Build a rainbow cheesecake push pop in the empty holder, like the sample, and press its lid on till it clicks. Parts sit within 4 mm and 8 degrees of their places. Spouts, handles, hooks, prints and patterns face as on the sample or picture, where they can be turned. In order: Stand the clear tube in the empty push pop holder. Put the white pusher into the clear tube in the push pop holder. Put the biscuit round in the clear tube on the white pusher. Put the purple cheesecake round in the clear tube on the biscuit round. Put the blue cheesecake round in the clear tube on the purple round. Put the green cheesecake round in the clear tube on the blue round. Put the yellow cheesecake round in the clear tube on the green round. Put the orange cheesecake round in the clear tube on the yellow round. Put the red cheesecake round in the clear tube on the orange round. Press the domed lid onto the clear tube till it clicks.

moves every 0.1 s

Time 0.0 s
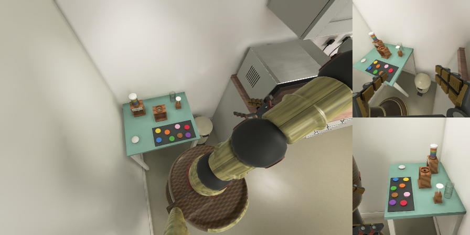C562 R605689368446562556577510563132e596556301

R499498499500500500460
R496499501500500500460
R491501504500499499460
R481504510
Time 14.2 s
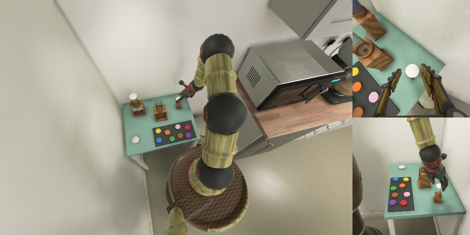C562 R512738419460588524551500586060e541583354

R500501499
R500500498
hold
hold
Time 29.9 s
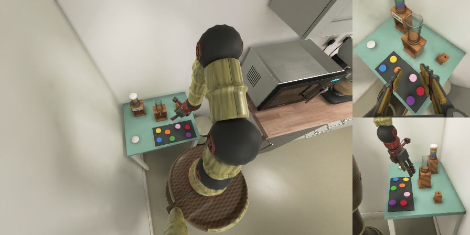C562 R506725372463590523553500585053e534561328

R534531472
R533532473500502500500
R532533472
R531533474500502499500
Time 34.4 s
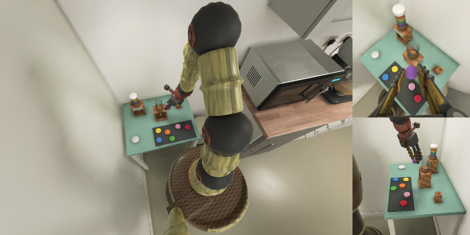C562 R490707384464591521550500586037e527549327

R463487528501499501500
R468495524
R476501518
R486505511
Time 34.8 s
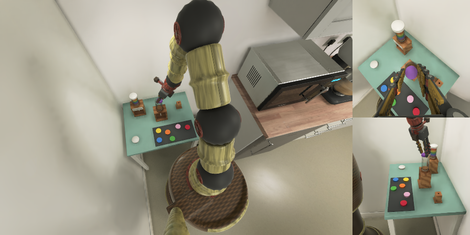C562 R477705394463591521550500587037e520550331

R494505505
R499503501
hold
hold
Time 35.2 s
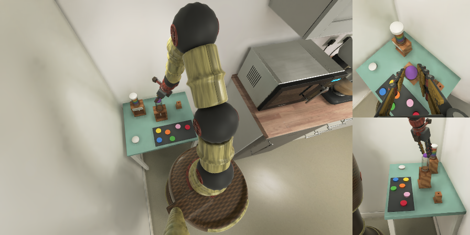C562 R475706396463590522550500587037e518552333

hold
hold
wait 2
R502499499
hold
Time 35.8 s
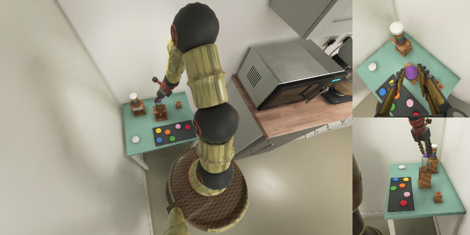C562 R475706396463590522550500587037e518552333

hold
hold
R501501498
R502503498
R502503499
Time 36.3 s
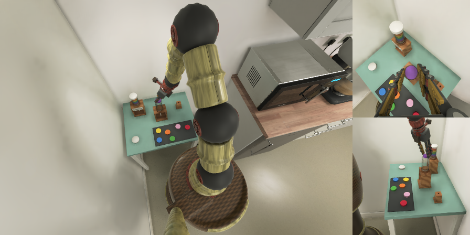C562 R475707396463590522550500587037e518553333

R501502499500500500516
R501501499
R501501499
hold
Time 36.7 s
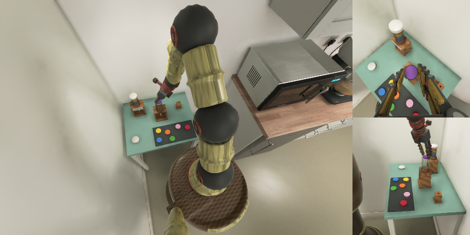C562 R475709396463590522550500587041e518554334

hold
hold
hold
hold
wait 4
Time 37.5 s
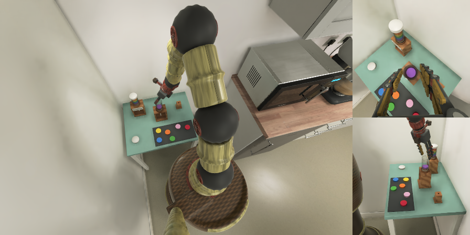C562 R475709396463590522550500587053e518554334

R500494494
R500489488500499500500
R500488474
R500493460500499500500e498489484
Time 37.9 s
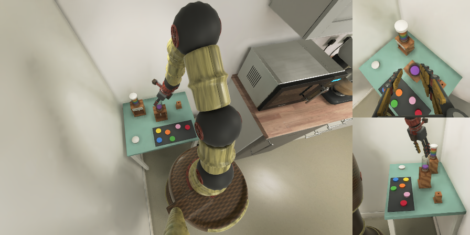C562 R475705388463590521549500587053e519551329

R500504450500498500500
R499516449500498500500
R499526452500498500500
R499531456500497501500
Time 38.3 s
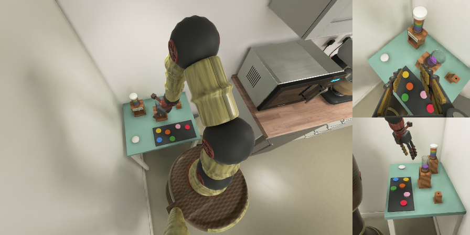C562 R474714369462590521546499589053e517553321

R500536459499497501500
R501539462499498500500
R501541465500498500500
R501543468500497500500
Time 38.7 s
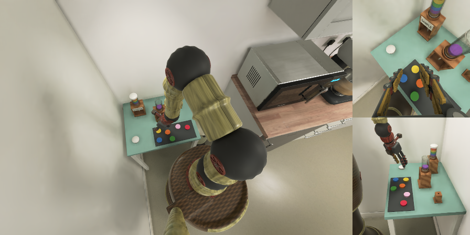C562 R474732353461590519543499590053e515567316

R502544471
R501543475500498501500
R501538480
R502532486500499500500
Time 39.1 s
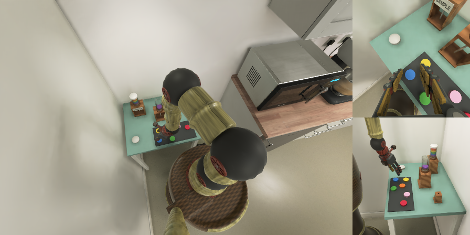C562 R474750344460590518540500591053e511583316

R502522492
R501512496
R501504498
hold
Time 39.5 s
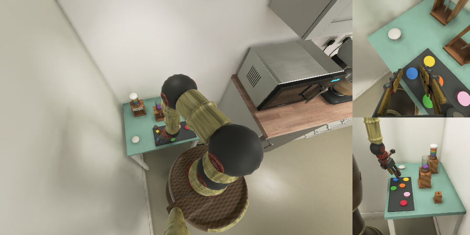C562 R474755342461590518540499592053e510590317

hold
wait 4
R501498501
hold
hold
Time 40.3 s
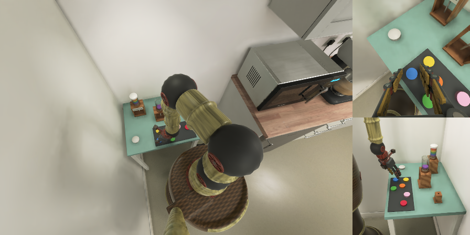C562 R474755343461590518540499592053e510590317

hold
R502503500
R503509501
R503513500
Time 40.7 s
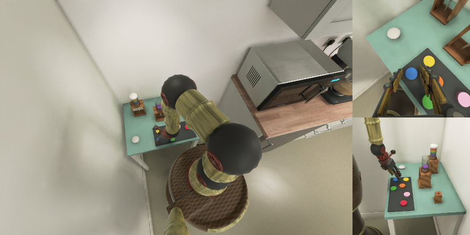C562 R474757343461590518540499592053e509592319

R503513500e495514512
R502509500e494510512
R501505500500500500483
R501502499
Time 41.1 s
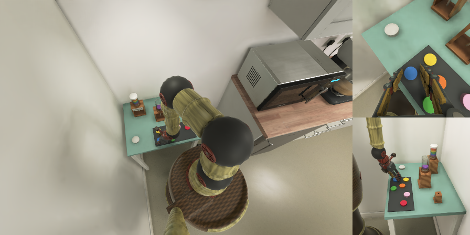C562 R475763343461590517540500592053e508597322

R501500499
hold
hold
hold
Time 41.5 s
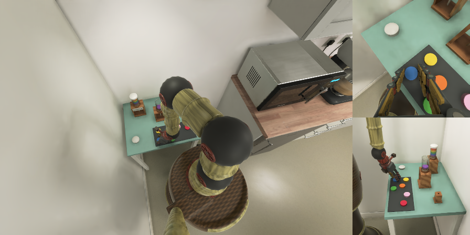C562 R474763343461590518540500592040e508597322

hold
R502499499
hold
hold
hold
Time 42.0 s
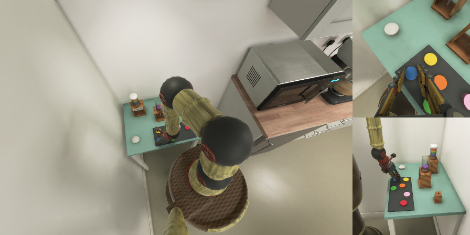C562 R475763343461590518540500592037e508597322

hold
R500493500
R500485502
R497472507
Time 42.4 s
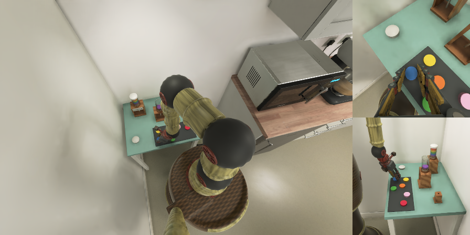C562 R474759343461590517540500592037e508594321

R495461512500501501500
R493454517500502501500
R493453520500502500500
R493452524500502500500
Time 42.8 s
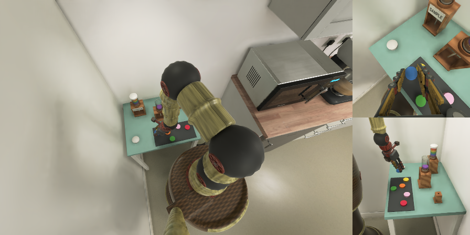C562 R471740351461590519543499590037e511579318

R493453526
R494454528500502500500
R496456530
R497458533500502500500
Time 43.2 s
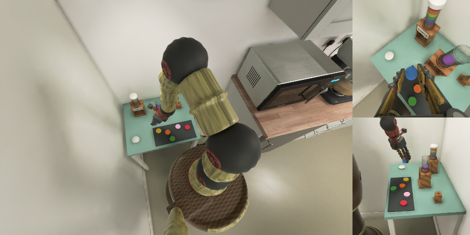C562 R468721363462590520545499589037e513562318

R499460535499503500500
R501463539
R505468542500502500500
R509476544
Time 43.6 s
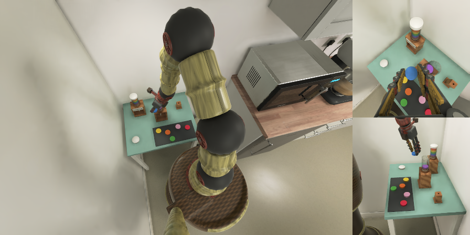C562 R469707380462590521548500588037e515551324

R511483544501502500500
R513494538
R513501529
R509504518
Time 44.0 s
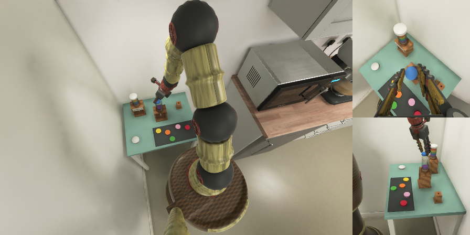C562 R474705395463590521549500587037e517551331

R506504509
R503503502
hold
R500498499500501500500
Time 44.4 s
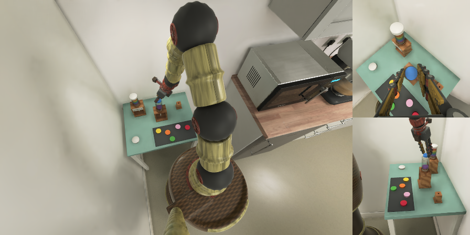C562 R475707396463590522549500587037e518552334

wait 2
R501499499
hold
R501500499
R501502499
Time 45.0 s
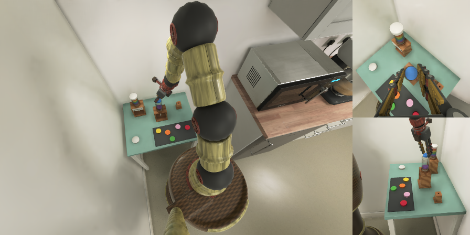C562 R474707396463590522550500587037e518553334

R501503498
R501503498
R501502498500500500516
R501501499
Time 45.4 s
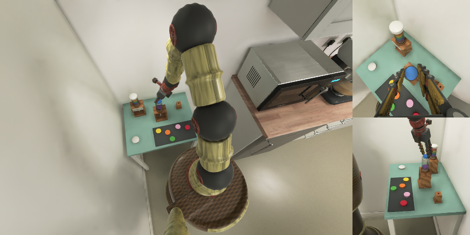C562 R475709396463590521550500587037e517554335

hold
hold
hold
hold
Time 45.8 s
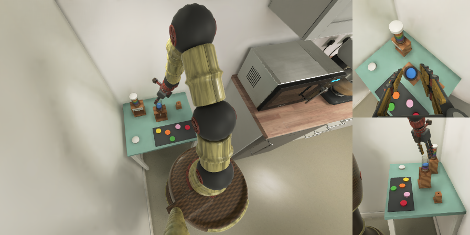C562 R475709396463590521550500587054e517554335

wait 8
R501499498
hold
hold
hold
R502494495
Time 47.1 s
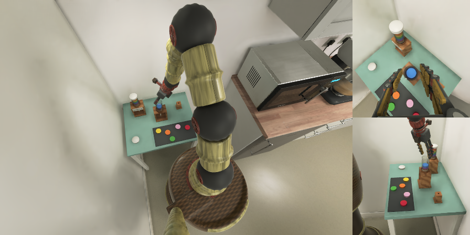C562 R475709396463590521550500587053e517554335

R505490489
R511492476
R517500464
R521511456
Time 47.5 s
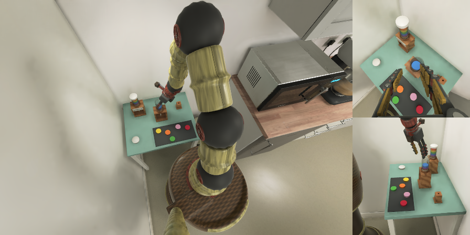C562 R480708385463590522550500587053e520550329

R521520455
R520527457
R519531459500499500500
R518535461
